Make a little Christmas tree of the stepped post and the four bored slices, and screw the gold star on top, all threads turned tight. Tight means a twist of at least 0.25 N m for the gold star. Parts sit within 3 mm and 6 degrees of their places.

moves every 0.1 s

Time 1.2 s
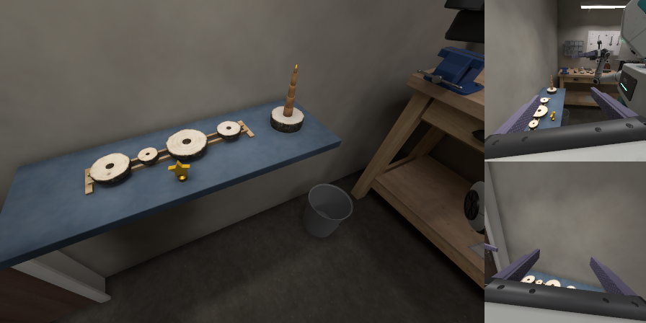C547 R527509329431509572572514567128e603571289 L419528291587515546548483414128e375577216 E491547

hold
R500497500 L500498500
R500491500e500491500 L500491500e500491500
R500483500e500483499 L500482500e500482500
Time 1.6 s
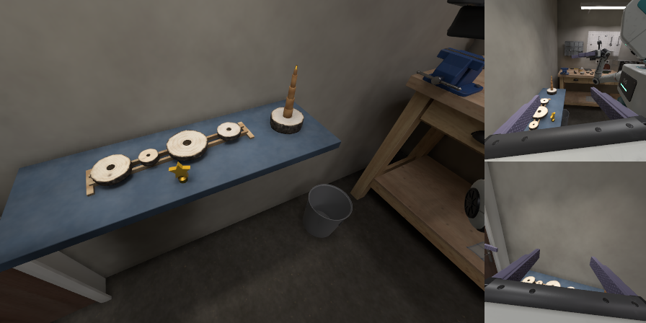C547 R527509329431510572572514567128e603572289 L419527291587515546548483414128e375577216 E491547

R500477499e500477501 L500476500e499477500
R500475500e500474503 L500475500e498476501
R500477501e500477502 L500478500e499478500
R500480500e500480500 L500480500e500480500
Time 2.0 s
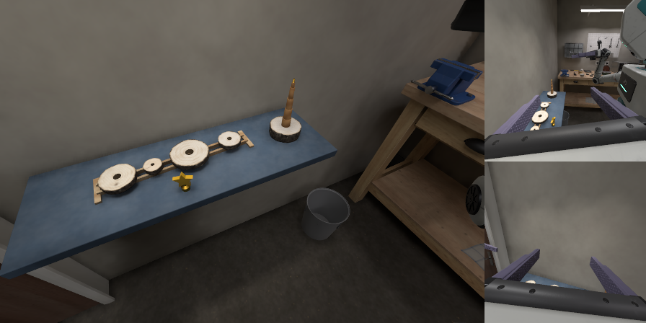C547 R527507329431510572572514567128e603570290 L419526291587515546548483414128e374576216 E491547

R500481499e500481499 L500481500e501481500
R500484500e500484497 L500483500e502483499
R500490500e500491496 L500490500e503489499
hold
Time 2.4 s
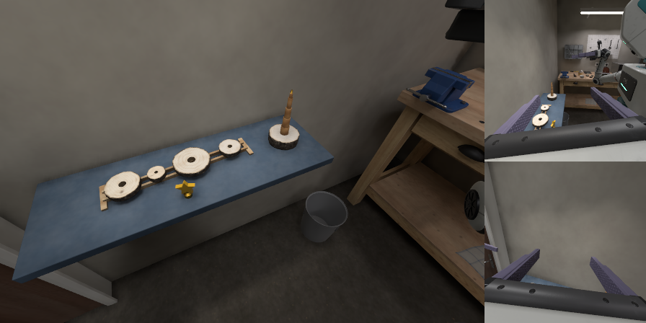C547 R527509329431510572572514567128e603571289 L419528291587515546548483414128e375577216 E491547

hold
L500500500
hold
hold
B497500496
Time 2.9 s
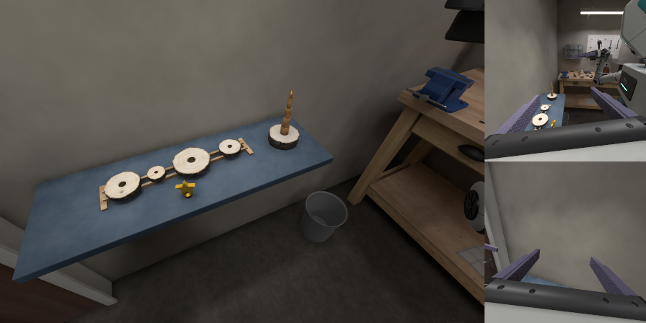C547 R527509329431509572572514567128e603571289 L419528291587515546548483414128e375577216 E491547

B487500485
B474501469
R502498497 L502499497 B462502454
R502499497 L502499498 B453502442
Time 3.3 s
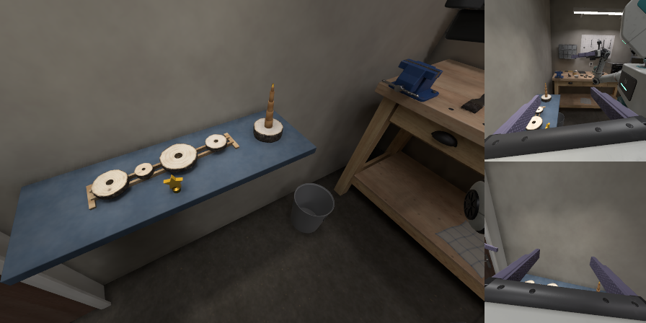C547 R527509329431510572572514567128e603571288 L419528291588515546548483414128e375576216 E491547

B447503435
R501499499 B444503433
B446503435
L499500500 B451503441
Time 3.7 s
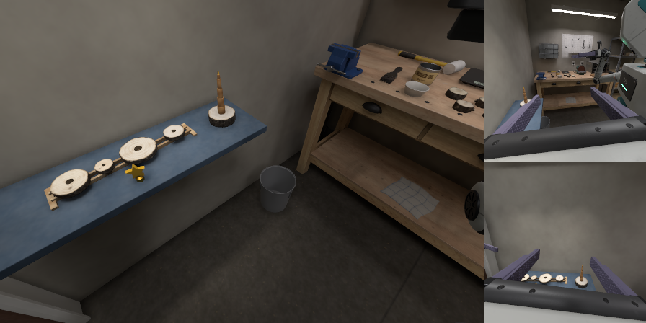C547 R527509329431509572572514568128e603571289 L420528291588515546548483414128e374577216 E491547

B460502451
B471501464
R498501502 B484501480
L498501501 B498501491
